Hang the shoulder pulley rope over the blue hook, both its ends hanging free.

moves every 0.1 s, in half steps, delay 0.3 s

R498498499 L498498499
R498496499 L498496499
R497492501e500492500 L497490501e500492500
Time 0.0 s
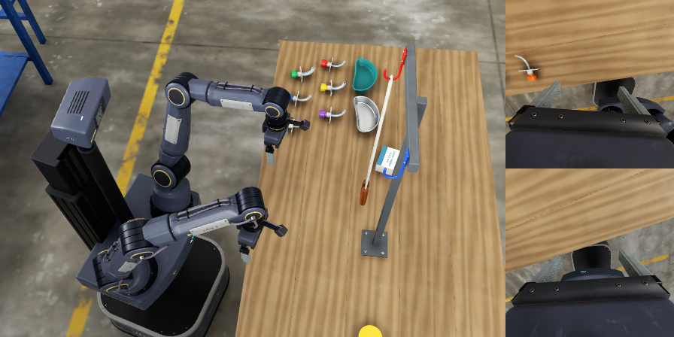C557 R482853418500600500462500408110e407812405 L501853501500600500462500408110e429808529

R497484501e500482500 L496482500e500482500
R496474500e500474500 L496474500e500474500
R497466498e500468500 L498466499e501468498
R498458499e503462499 L498458499e503462499
R498452499e503458499 L498452499e503458499
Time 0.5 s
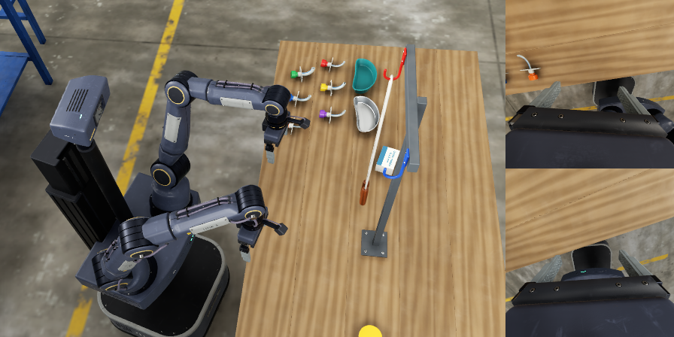C557 R482849418500600500462500408110e407809405 L501849501500600500462500408110e429805529

R498446499e503458502 L497446501e504456498
R497448501e503458502 L498448499e502458497
R497454501e502458501 L498452499e501458498
R498458499e500458500 L498458499e500458500
R498458499e500458500 L497458501e500458500
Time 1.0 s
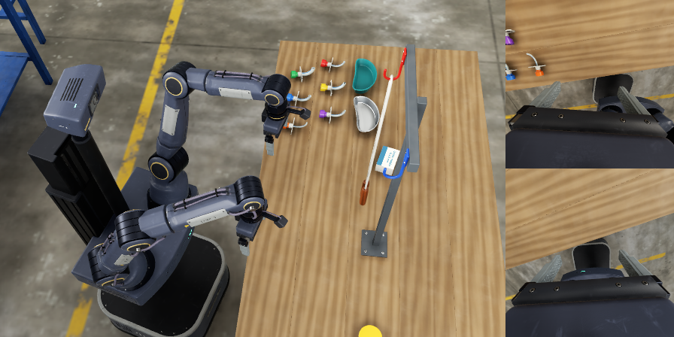C557 R482837418500600500462500408110e407798405 L501837501500600500462500408110e429794528

R498456499e501458498 L497456501e500458500
R497456498e501458498 L498454499e502458501
R497454498e500456500 L498452499e503456499
R497458501e500458500 L497458498e501456498
R497454501e502458501 L496456500e501456498
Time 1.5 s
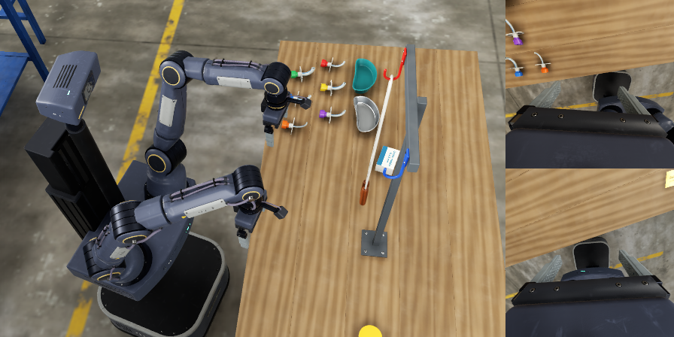C557 R482825418500600500462500408110e408787405 L501825501500600500462500408110e429782528

R498456499e502458501 L497456501e500458500
R498454499e502458501 L497452501e503458499
R497458501e501458498 L498456499e503458499
R496454500e501458498 L498454499e501458498
R497456498e500458500 L497456498e501458498
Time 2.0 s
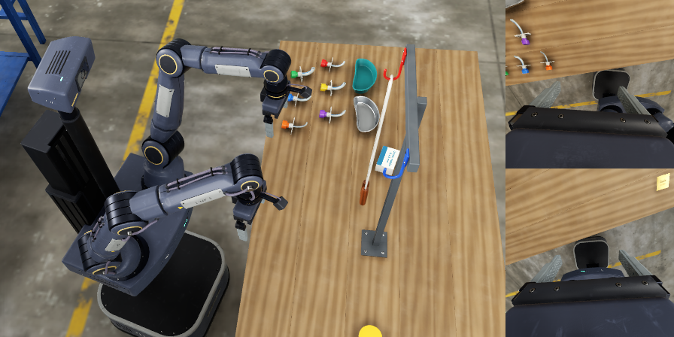C557 R482814418500600500462500408110e408775405 L501814501500600500462500408110e429771528

R498458499e500458500 L497458498e500458500
R497458501e500458500 L497458501e500458500
R497456501e500458500 L497456501e501458498
R497456498e502458501 L497454498e501458498
R497456498e502458501 L497456498e503458499
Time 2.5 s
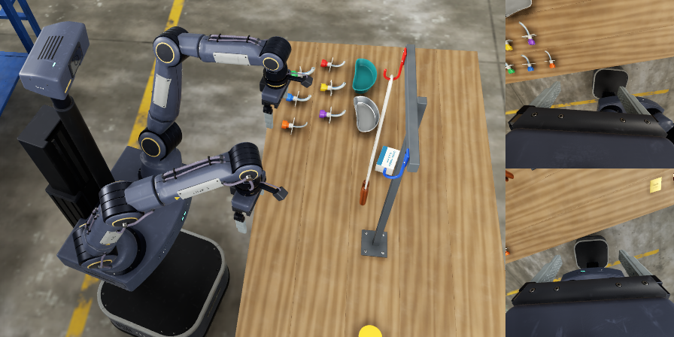C557 R482802418500600500462500408110e407764405 L501803501500600500462500408110e429759528

R497458501e501460498 L497458501e502460501
R497456501e501460498 L497458501e503458499
R497456498e500458500 L498454499e501456498
R497456498e502458501 L497456498e501458498
R497458501e502458501 L497456498e500458500
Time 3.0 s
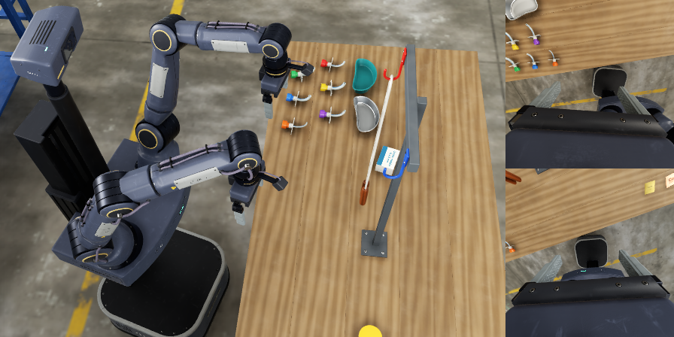C557 R482791418500600500462500408110e407753405 L501791501500600500462500408110e429748528

R497458501e502458501 L497458501e502458501
R497460498e501458498 L497460501e500458500
R497466498e499458497 L497466498e500458500
R497474498e499464497 L497472498e500464500
R497482501e500478500 L497482501e500478500
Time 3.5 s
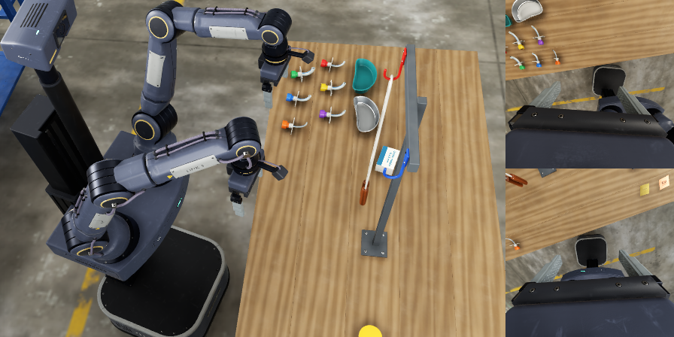C557 R482780418500600500462500408110e407741405 L501780502500600500462500408110e429737528

R497490501 L496490500
hold
hold
hold
R485498497 L505494496500498493460
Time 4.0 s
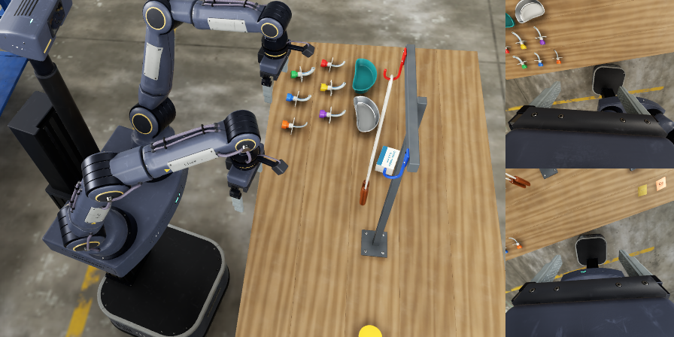C557 R482776418500600500462500408110e407736405 L501777501500600500462500408110e429732529

R473498494 L514492490497498486460
R460498491 L520488484497496479460
R452498490 L525486480496494473500
R440498490 L531484477495494468500
R434498488 L534482477494494465460
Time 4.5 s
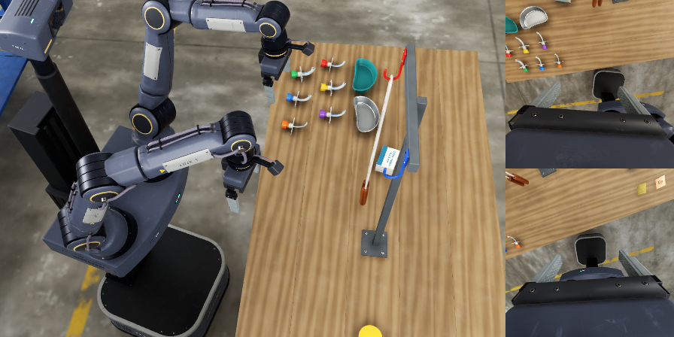C557 R478777417500600500462500408110e402734403 L504775500509600499464502407110e427731529

R425496487 L537480476493494462460
R423496486 L537478476492494464460
R423498486 L535478475492494464469
R422498485 L537478476493492462500
R425498487 L537478476493492462500
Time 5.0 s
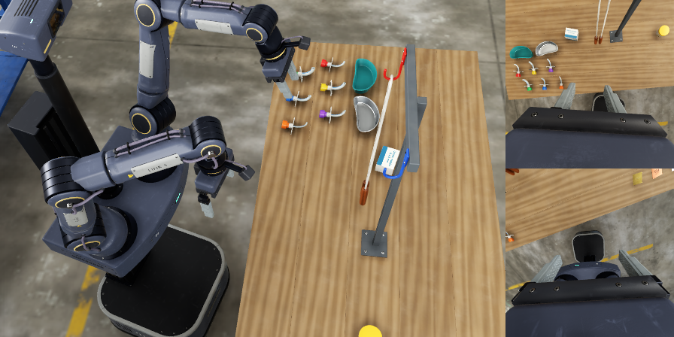C557 R461776414500600500462500408110e385729397 L514771494538592494470507405040e422731531

R429498488 L537478476493494462500
R436498489 L537476476493494462500
R446498491 L533476478494494465500
R458498494 L533476478494494465500
R470498495 L533476478493494462500
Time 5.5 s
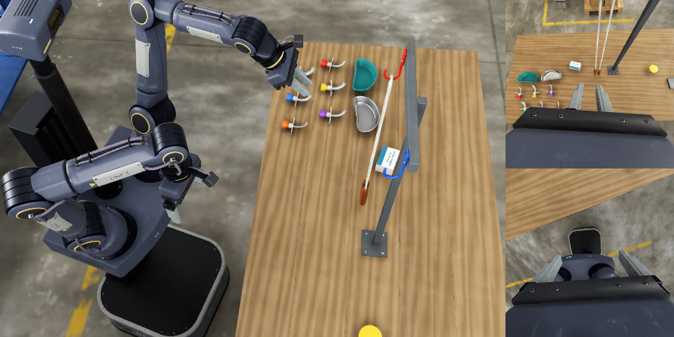C557 R442776411500600500462500408110e367729391 L524766487567574493479509403023e419731533

R481500497 L534476477493492462500
R491500499 L534476477493492462500
L533476478492494464500
L532474480492494464500
L530474479493494462500
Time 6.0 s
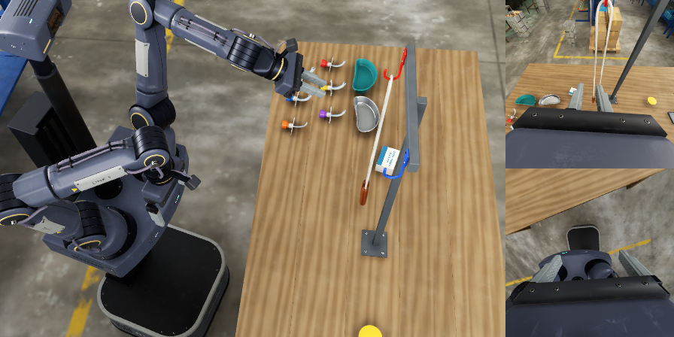C557 R435777410500600500462500408110e361730389 L534760481588548494489509401023e420731532

L530474479493492462500
L529474481494492465500
L529472481495494463500
L526474481494494465500
L521478483494494470500
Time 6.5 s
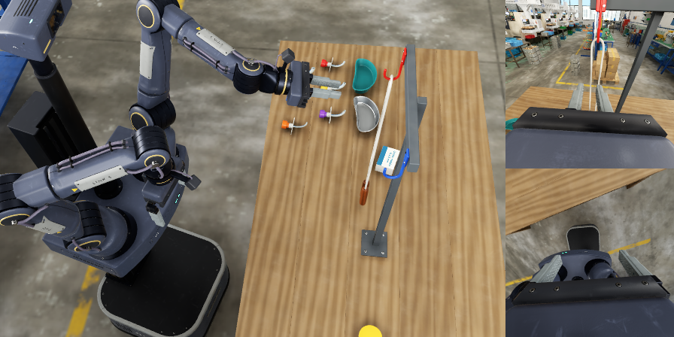C557 R436777410500600500462500408110e361730389 L543754475598518498497505400023e427731527

L516480486495496475500
L511484490496498481500
L505490496498498489500
hold
hold
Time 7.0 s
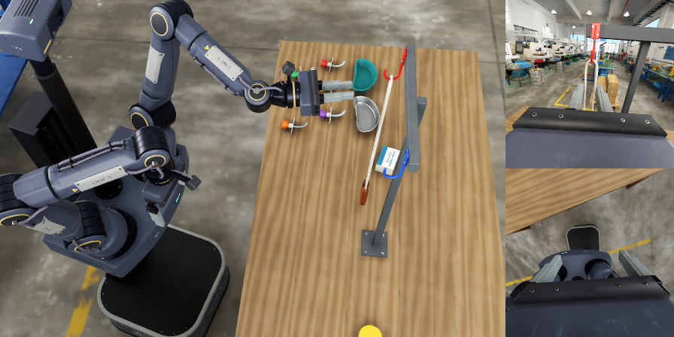C557 R436776410500600500462500408110e361730389 L549749471600493502502500400023e435732522

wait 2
R497498501
L496498502
hold
R496498502
hold
R497498501
L499496502
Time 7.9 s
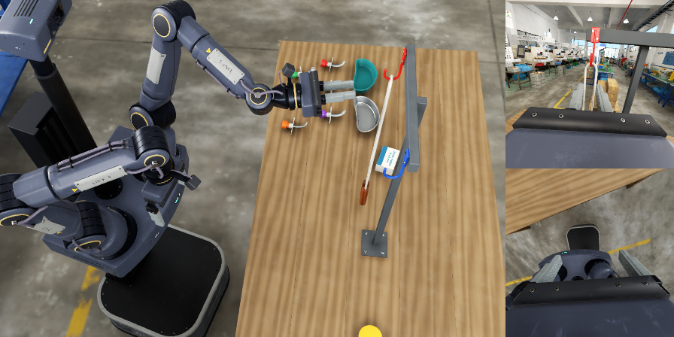C557 R435776410500600500462500408110e361730389 L549749471600491502502500400023e435732521

L511494505
L528490511501500498500
L546488518
L556486520
L556488517
L551490509
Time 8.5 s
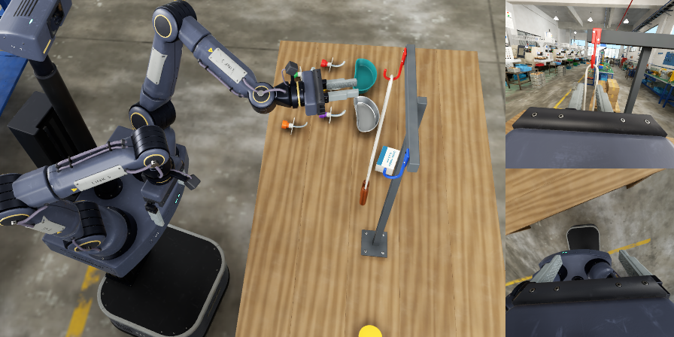C557 R435776410500600500462500408110e361730389 L553747472600491502502500400023e438733520

L546494503
L542496498
L535498497
L528498497
L516498498
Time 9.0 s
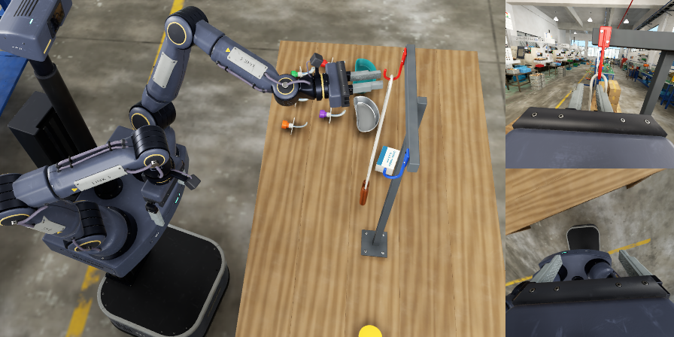C557 R435776410500600500462500408110e361730389 L568745475600491502502500400023e446736516

L503498499
hold
hold
hold
hold
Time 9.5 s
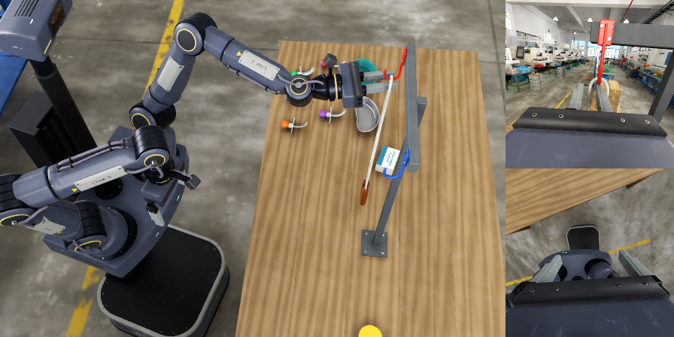C557 R435776410500600500462500408110e361730389 L573745474600491502502500400023e449738514

hold
L496498500
hold
hold
hold
L497498501500500500477
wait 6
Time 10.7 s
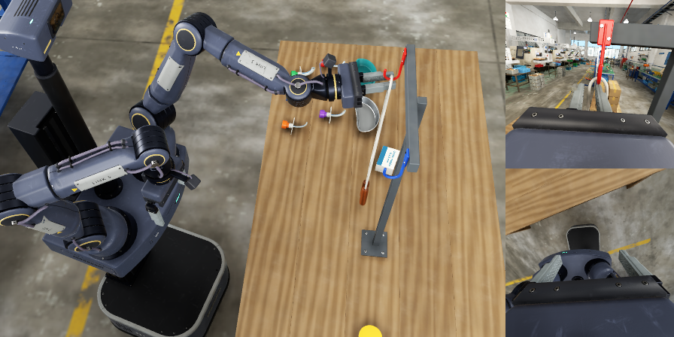C557 R435776410500600500462500408110e361730389 L573745474600491502502500400007e449738514

hold
L500496504507498500500
L499492509513498501500
L499486513523496501500
L498478518532496502500
L496468517537496502500
L493456515538498501500
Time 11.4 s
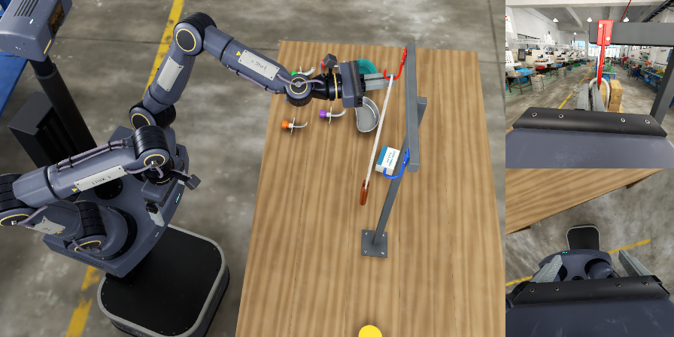C557 R435776410500600500462500408110e361730389 L574745475600491503503507400005e448737514

L490450508538498501500
L490446505538496501500
L486448496538496501500
L483452494536496500500
L479460489531496501500
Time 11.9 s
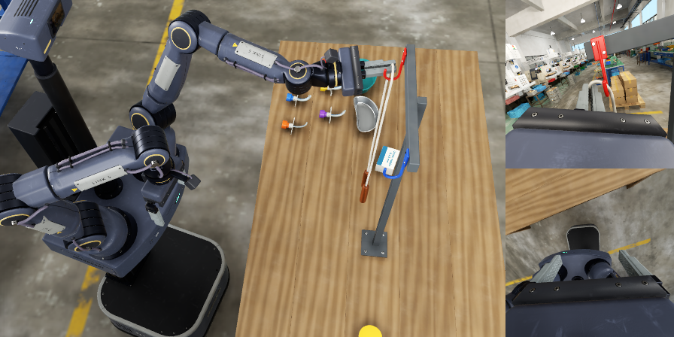C557 R435776410500600500462500408110e361730389 L573735479600492503506540409005e445735514

L477468485528498501500
L476478482522498500500
L475486476513500499500
L475494465506502499500
L475496450502504501500
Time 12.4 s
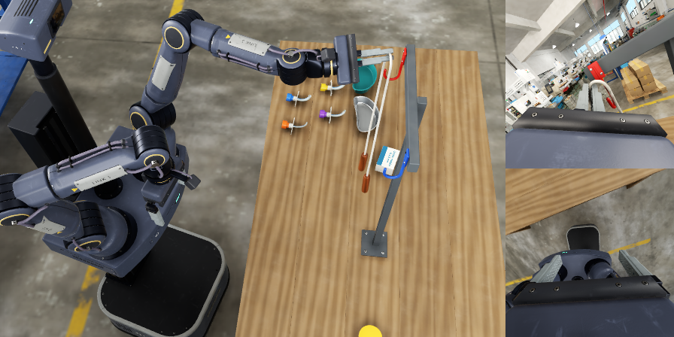C557 R435776410500600500462500408110e361730389 L568725476600491503508565424005e442734513

L473498435500506500500
L474498423500508500500
L474500412500508500500
L476500408500508500500
L477500404500508500500
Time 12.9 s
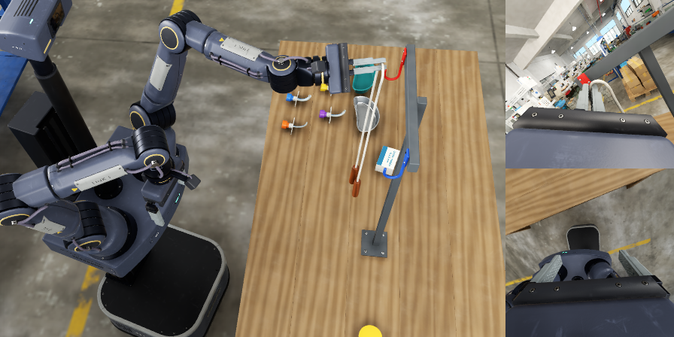C557 R435776410500600500462500408110e361730389 L562724463600491499506568427005e441733510

L477500404501508498500
L481500409501508498500
L484500411498508499500
L488500416498508499500
L490500424500508500500
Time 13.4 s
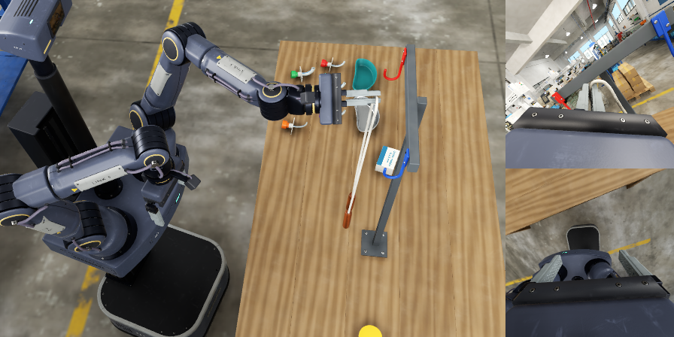C557 R435776410500600500462500408110e361730389 L556724439599491492500568427005e444735498

L490498427500508500500
L492498435500506500500
L491498440501506498500
L495498449
L496498459500504500500
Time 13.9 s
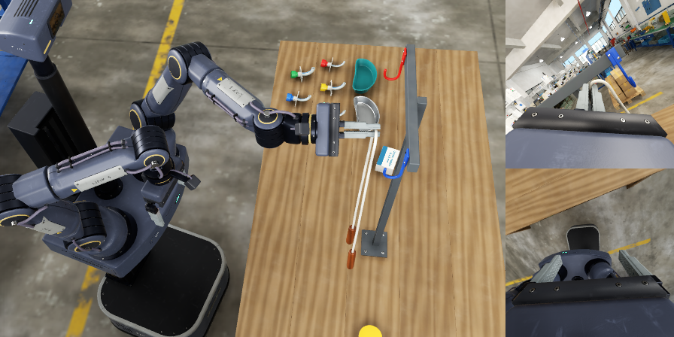C557 R435776410500600500462500408110e361730389 L554725417599491485495568427005e448740485

L495500471
L495498485498502499500
hold
hold
hold
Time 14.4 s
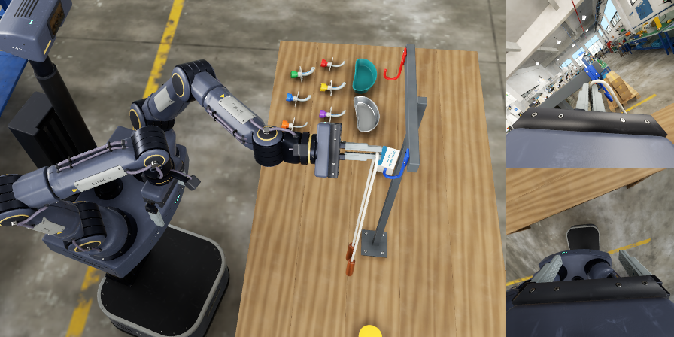C557 R435776410500600500462500408110e361730389 L553725405598492482493568427005e450744478

hold
hold
L500498504
hold
hold
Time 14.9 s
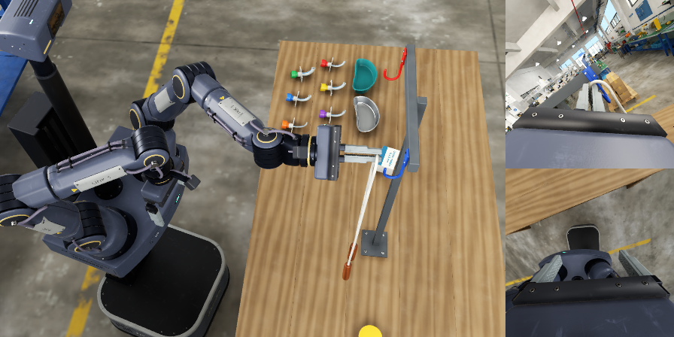C557 R435776410500600500462500408110e361730389 L553725405598491482493568427005e450744478

hold
hold
hold
hold
hold
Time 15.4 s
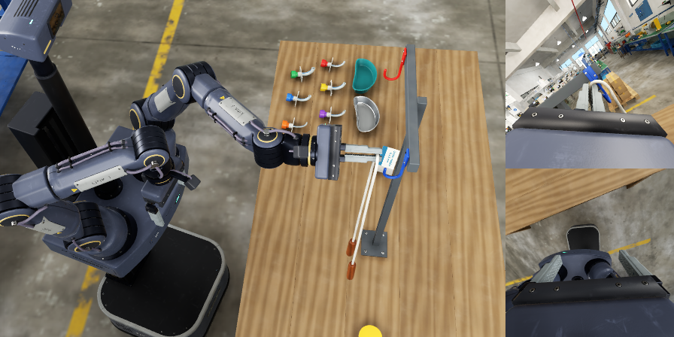C557 R435776410500600500462500408110e361730389 L553725405598491482493568427005e450744478

hold
hold
hold
hold
hold
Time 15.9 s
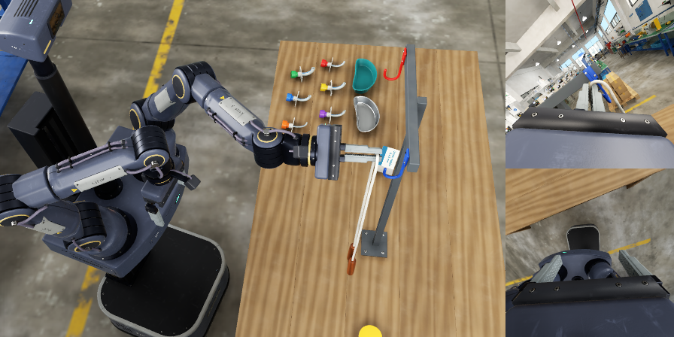C557 R435776410500600500462500408110e361730389 L553725405598491482493568427005e450744478

hold
hold
hold
hold
hold
